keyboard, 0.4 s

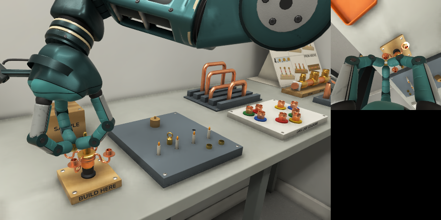R -137 205 349, 0 100 1, 44 -1 90, 9, tips 0 -13 136, 11 7 136, -11 6 136. Camera 286, 1 36 93, 100 -4 0

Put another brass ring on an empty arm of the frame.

> a1 f5 s1 x9
